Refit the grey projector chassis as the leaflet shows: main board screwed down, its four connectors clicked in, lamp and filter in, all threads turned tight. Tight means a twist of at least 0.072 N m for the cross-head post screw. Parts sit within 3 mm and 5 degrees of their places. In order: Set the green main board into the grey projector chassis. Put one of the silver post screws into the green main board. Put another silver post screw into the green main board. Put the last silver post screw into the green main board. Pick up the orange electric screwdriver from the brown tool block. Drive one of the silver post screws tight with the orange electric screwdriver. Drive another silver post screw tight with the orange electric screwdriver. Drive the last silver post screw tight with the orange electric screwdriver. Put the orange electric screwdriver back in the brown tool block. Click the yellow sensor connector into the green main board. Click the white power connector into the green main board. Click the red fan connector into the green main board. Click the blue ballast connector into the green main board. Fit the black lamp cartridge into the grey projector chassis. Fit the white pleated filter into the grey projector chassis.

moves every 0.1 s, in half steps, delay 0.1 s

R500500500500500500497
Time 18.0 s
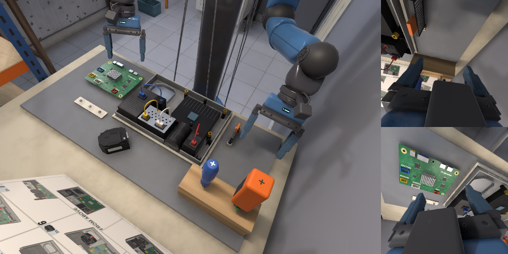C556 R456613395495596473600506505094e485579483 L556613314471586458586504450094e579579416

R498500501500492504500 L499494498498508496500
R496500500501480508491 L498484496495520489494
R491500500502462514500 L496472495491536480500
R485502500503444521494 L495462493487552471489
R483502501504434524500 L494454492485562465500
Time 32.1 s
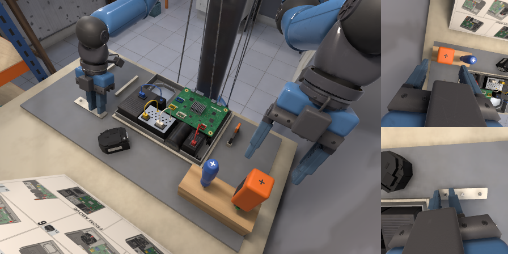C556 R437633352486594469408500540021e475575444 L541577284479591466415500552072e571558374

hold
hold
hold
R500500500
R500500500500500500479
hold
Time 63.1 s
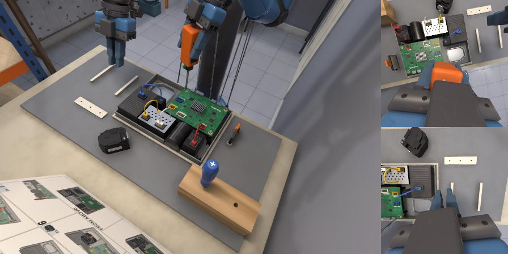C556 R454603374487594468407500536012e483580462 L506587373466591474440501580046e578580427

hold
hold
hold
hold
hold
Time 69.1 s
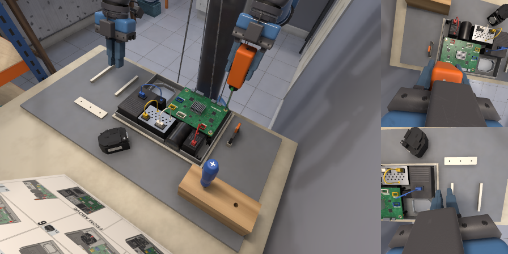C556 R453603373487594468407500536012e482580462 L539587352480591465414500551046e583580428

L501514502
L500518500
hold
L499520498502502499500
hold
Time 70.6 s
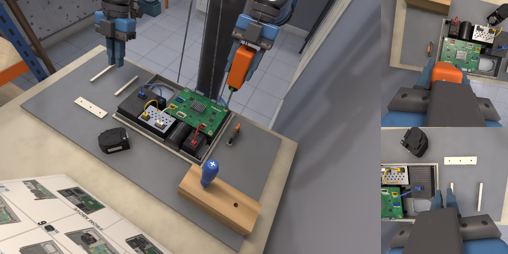C556 R453603373487594468407500536012e483580462 L539587352479591464414501551046e584580429

L499518498
hold
hold
hold
hold
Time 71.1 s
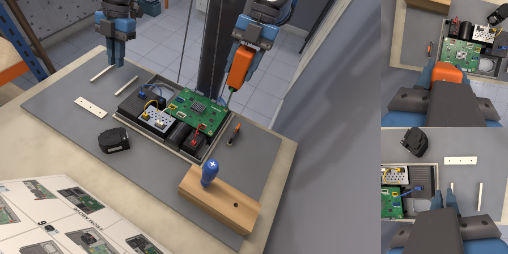C556 R453603373487594468407500536012e483580462 L539588352479591464414501551046e584580429

hold
hold
L502516499
hold
hold
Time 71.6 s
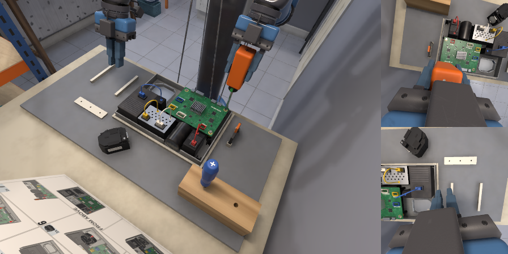C556 R453603373487594468407500536012e483580462 L539588352479591464414500551046e584580430

L499516498
hold
L500516500
hold
hold
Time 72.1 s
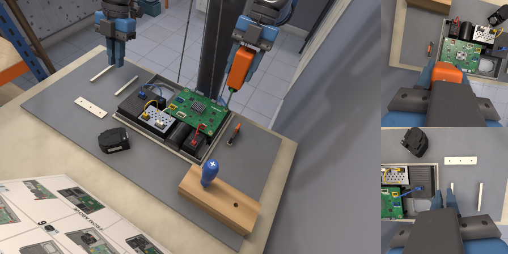C556 R454603373487594468407500536012e482580462 L539588352480591464413500550046e584580430

hold
hold
hold
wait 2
L500512500502494499500
L502504499502484499500
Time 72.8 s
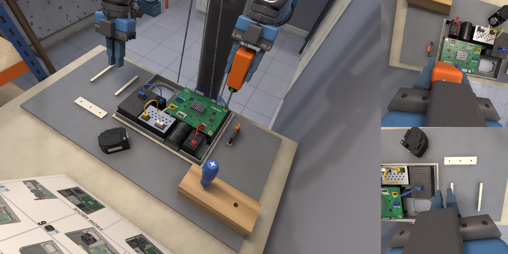C556 R453603373487594468407500536012e483580462 L539588352480591464413500549046e584580430

L502482499502486499500
L498462495502496499500
L480464470500504500500
L464484444500506500500
L456496430500508500500
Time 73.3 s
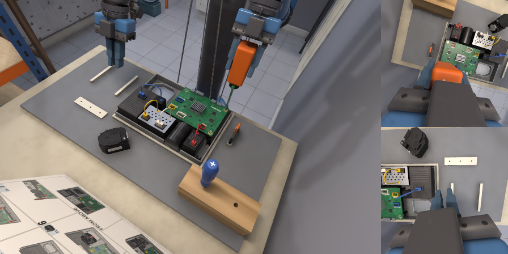C556 R454603373487594468407500536012e482580462 L536583347482591463410500544046e578579420

L455496428500508500500
L459496433500508500500
L463498442498508501500
L477504462
L490508483498502501500
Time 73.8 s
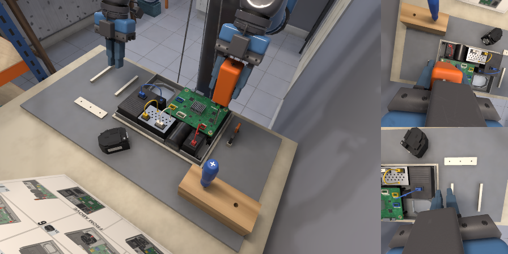C556 R453603373487594468407500536012e482580462 L525583330480592465414500550046e571575407

L498506495
L500500500500500500500
L501498502
hold
R502500499500500500503
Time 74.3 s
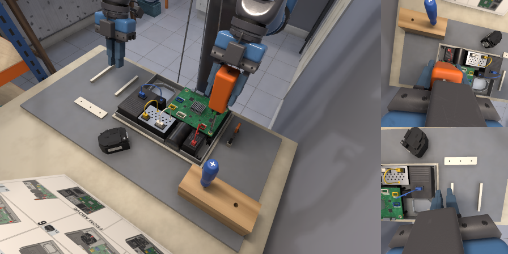C556 R453603373487594468407500536012e483580462 L524584328480591465414500551046e570575406

R509498491500502500500 L502502505
R522498480500504500508 L504506509
R541498460500508500500 L503508507
R558498444500510500508 L502508504
R567496433498512501500 L503512501
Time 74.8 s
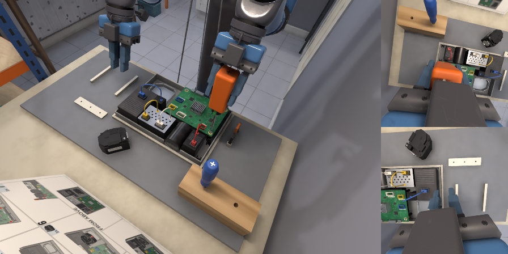C556 R460603366486594469409500541027e483579455 L524586329480591465414501551046e571575408

R570496432500514500505 L502512499
R569496432499512498500 L501514502
R562496438499510498500 L501518502
R545496454500508500500
R528498470500506500500
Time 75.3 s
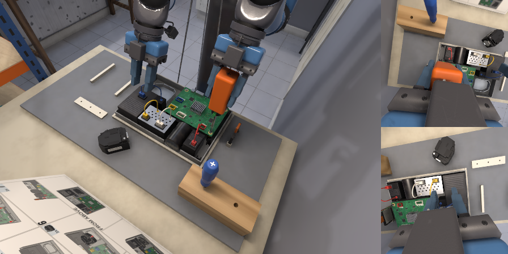C556 R478602349482594471414500551032e487574440 L524587329479591464414501551046e572576409

R512502484 L499520498
R501500493499500498503
hold
hold
hold
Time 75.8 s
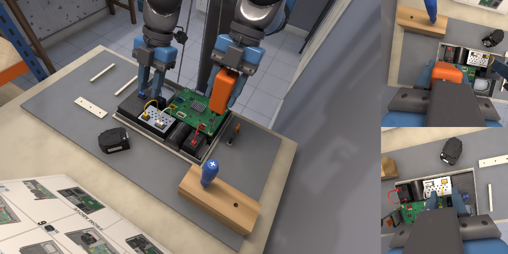C556 R481602346482594471415500552032e487574438 L524587329480591464414501551046e571576408

hold
hold
hold
L500518500
hold
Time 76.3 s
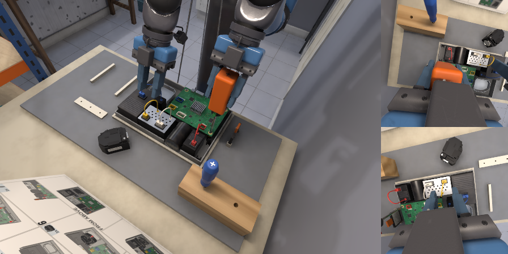C556 R481602346482594471415500552035e487574438 L524587329480591464414501551046e571576409

hold
hold
hold
L502518499
hold
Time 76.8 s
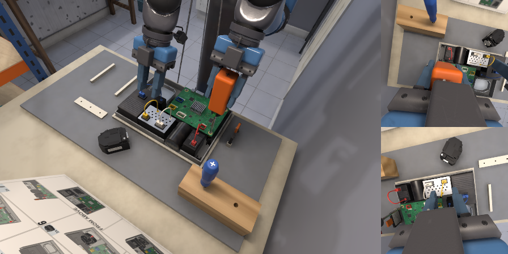C556 R480602346482594471415500552035e487574438 L524588329480591464414501551046e572576409

hold
hold
hold
hold
L500516500
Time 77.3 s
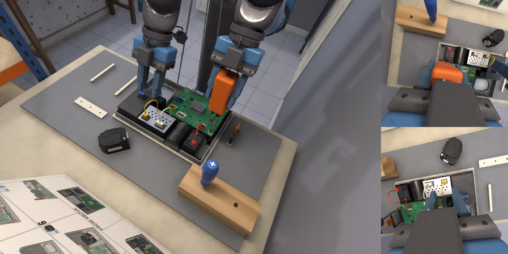C556 R480602346482594471415500552035e487574438 L525588329479591464414501551046e572576409

hold
hold
L500516500502502499500
hold
hold
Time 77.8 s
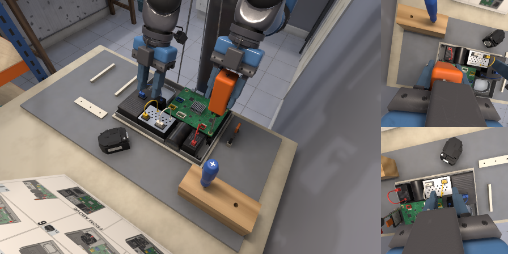C556 R481602346482594471415500552035e487574438 L525588329479591464414500550046e572576409

hold
hold
hold
hold
hold
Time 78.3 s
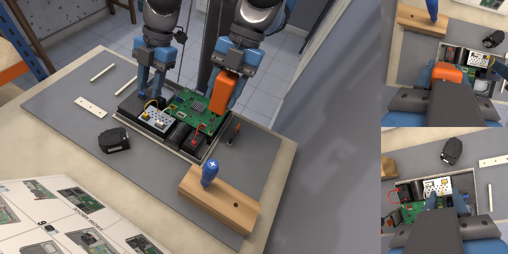C556 R480602346482594471415500552035e487574438 L525588329480591464413500550046e572576409

hold
hold
hold
R499504494
hold
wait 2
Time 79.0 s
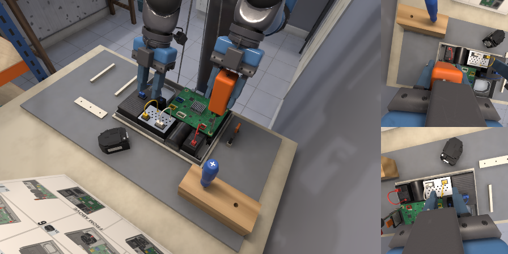C556 R480602346482594471415500552035e487573438 L524588329480591464413501550046e572576409

R498510495 L502512499502494499500
R493522490500500500497 L502504499502484499500
R489542481 L502482499504486498500
R487556475 L501460493
R489556481 L510456463500502500500
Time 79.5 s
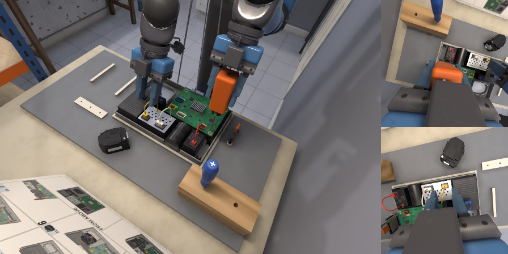C556 R478611342482594471415500552032e487573437 L525584328483592463410501543046e570575407

R492548488 L522468431500506500500
R497536493 L529474417500508500500
R498524496 L529474413498508501500
R500512500 L528476411498508501500
L526476412500508500500
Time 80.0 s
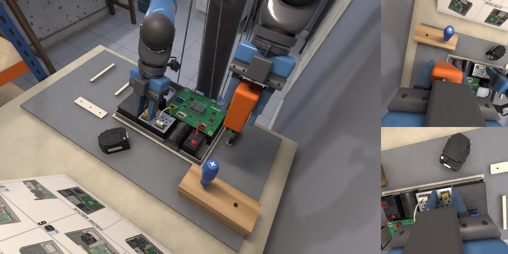C556 R477620340482594471415500552032e486573436 L531578309481591465413500548046e568569393

R501500502 L522482411500506500500
L516490412498504501500
L509504417
L504518424
L500522450
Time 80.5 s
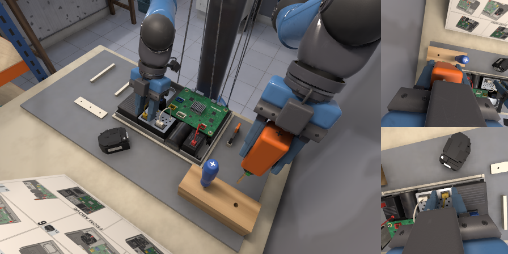C556 R477620340482594471415500552032e486573437 L535578282479592466415500552046e568556373

L500520476
L499510494
L498500501
hold
hold
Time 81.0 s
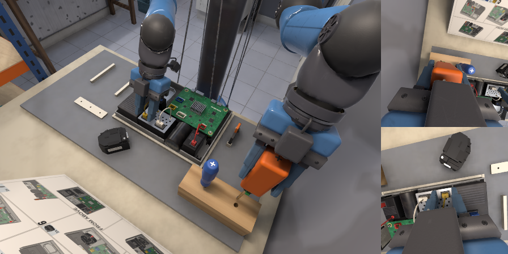C556 R477620340482594471415500552032e486573437 L535581279479591465415500552046e568554372

hold
hold
L501498502
R500498504
hold
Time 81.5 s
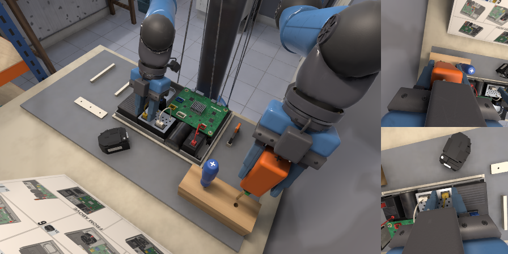C556 R477620340482594471415500552032e486573437 L535581279479591465415500552046e568554372

R501498502
hold
hold
R500500500501500502468
hold
R501498502
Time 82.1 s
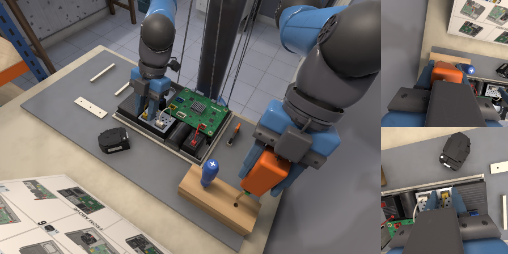C556 R477620340482594471415499552032e486573437 L535581279479591465415500552046e568554372

hold
hold
hold
hold
hold
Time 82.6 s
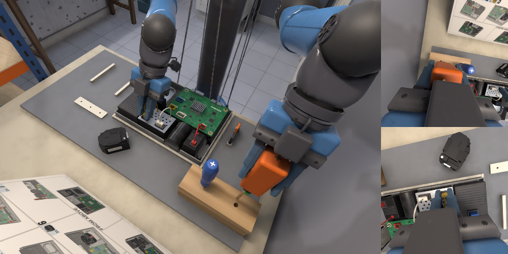C556 R477620340481594471415499552014e486573437 L535581279479591465415500552046e568554372

R499492503 L500496500
R499480503 L500498496500502500500
R515476504 L500500489
R541482508 L501500487
R556490519 L501506488
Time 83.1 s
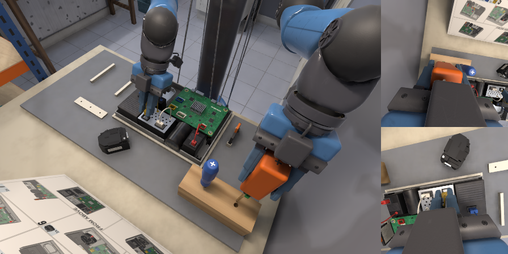C556 R481616341482594471415499552014e488573437 L535582276479591465415500553046e568553370

R558498531 L503516497
R553506540 L501528502
R544510544 L499542503
R531512541 L499550503
R522510530 L501550502
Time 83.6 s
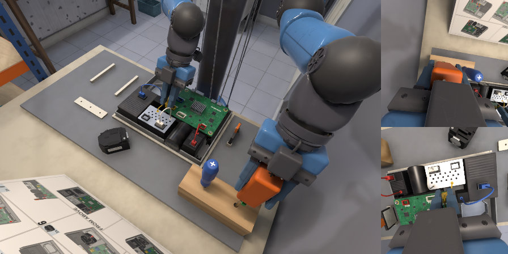C556 R494617350481594471415499552014e490575444 L535590276479591466415500553046e569554371

R513506518 L501540502
R506502508 L501528502
L501514502
L501502502
hold
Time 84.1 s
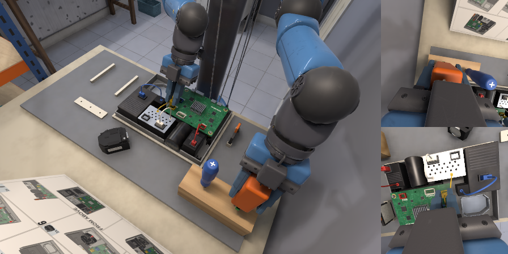C556 R496618353481594471415499552014e491577447 L535599276479591465415500553046e569555372

hold
hold
hold
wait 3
R502504504497500499500
R504510505496500500500
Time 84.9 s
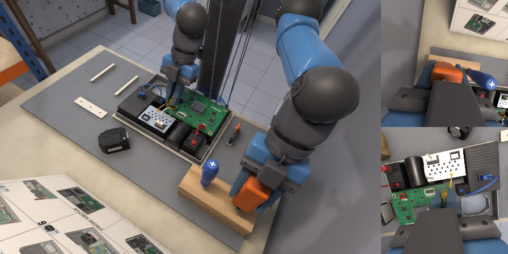C556 R496618353482594470415500552014e491577448 L535599276479591465415500553046e569555373

R504512505
R502514504
R501514502
R501514502
R501516502 L501498502
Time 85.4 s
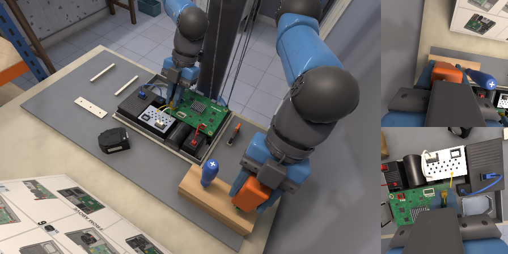C556 R496621353481593468415500552014e491577449 L535599276479591465415500553046e569555373

R501518502
hold
hold
R502502504
R502498504
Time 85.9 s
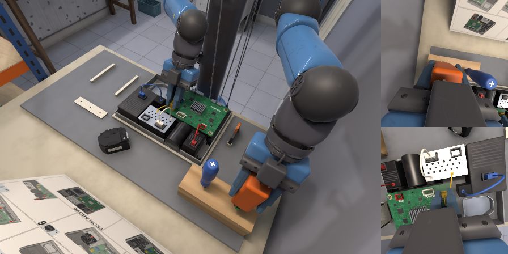C556 R496622353481593469415500552014e490577449 L535599276479591465415500553046e569556373

R502496504
hold
hold
R501498502
hold
hold
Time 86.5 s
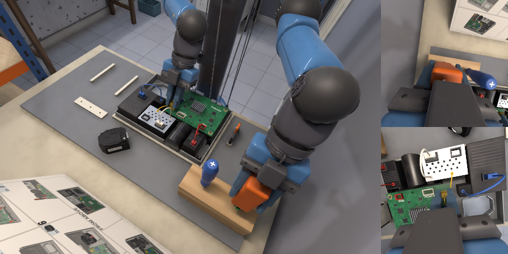C556 R496622353481593469415500552014e490577449 L535599276478591465415500553046e569555373

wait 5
R500500500500500500510 L501500502500500500524
R500500500500500500509
hold
hold
L500498500
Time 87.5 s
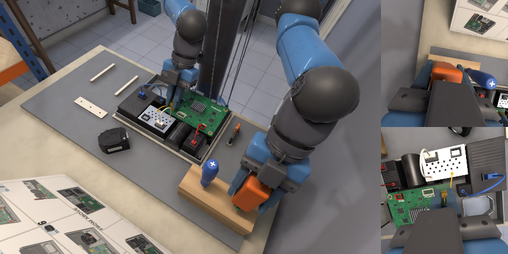C556 R496622353481593469415500552022e490577449 L535599276478591465415500553067e569556373

hold
R501494502 L500496500
R502480504 L502488505
R504460505 L507474510
R504434505 L513456518
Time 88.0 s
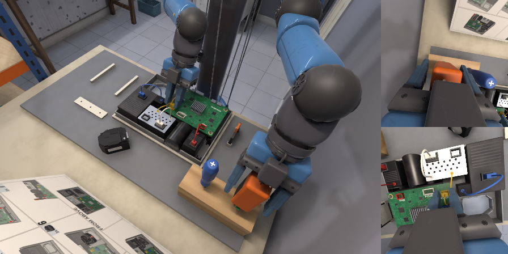C556 R497619354482593469415500552023e491577449 L536597277478591465415500553070e570556373

R500420496500500500512 L515438524
R488430464 L517432528
R476458432503500501518 L516436526
R469500420504500500500 L512454517
R469536424504500498513 L506474508
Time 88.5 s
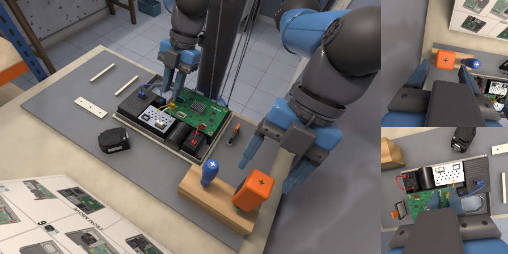C556 R494604347481593470415500552027e492574439 L540582283478591465415500553070e571558375

R474560446
R483566471 L501496502
R491552489
R497532499
R501516502
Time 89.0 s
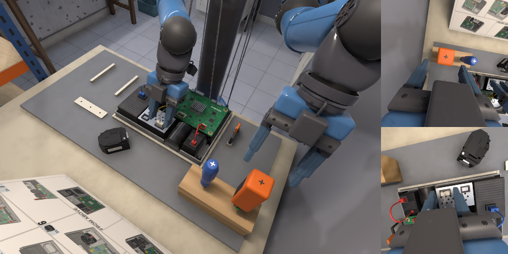C556 R488617333482594472415500552040e490570429 L540579284478591465415500553070e571558375

hold
hold
hold
hold
hold
